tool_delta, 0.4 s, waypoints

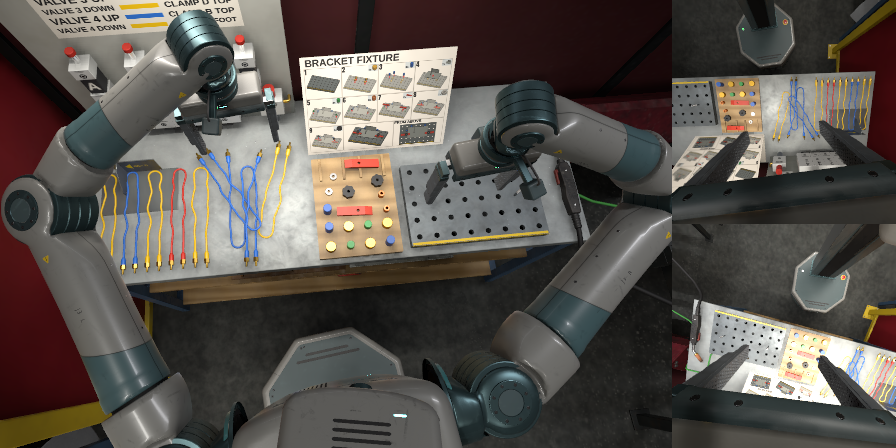R 253 750 300, 0 100 0, -98 0 -21, 128. L -175 745 396, 0 100 0, -98 0 -21, 128. Base. Camera 1199, 1 96 29, 100 -2 0

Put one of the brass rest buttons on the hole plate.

R501501499500500500500 L501501500500500500500 B532499435
